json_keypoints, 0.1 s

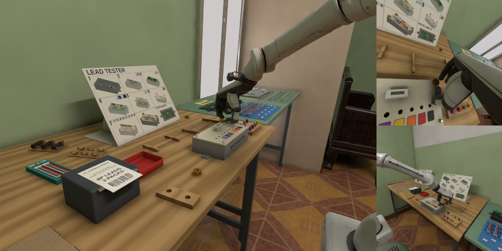R 574 -321 54, 4 -1 -100, 85 -53 4, 12, tips 25 42 154, 25 89 156, 9 62 105, -14 57 94, -30 56 85. Base. Camera 255 513 317, 49 -82 -31, -85 -52 2
{"arm": {"points": [568.7, -319.5, 174.2, 560.1, -312.5, 53.6, 587.0, -329.4, 54.9], "thumb": [24.6, 42.2, 154.3], "index": [24.8, 89.1, 155.8], "middle": [9.1, 61.7, 105.3], "ring": [-13.9, 56.8, 93.5], "little": [-30.4, 55.7, 84.6]}, "base": [0.0, 0.0, 0.000]}

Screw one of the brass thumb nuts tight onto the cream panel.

{"arm": {"points": [597.8, -307.1, 175.0, 588.9, -300.4, 54.4, 616.5, -317.7, 55.8], "thumb": [24.3, 42.2, 154.1], "index": [24.8, 90.9, 156.1], "middle": [9.0, 62.3, 105.0], "ring": [-14.0, 56.8, 93.5], "little": [-29.8, 55.5, 84.0]}, "base": [-0.3, 0.0, -0.001]}
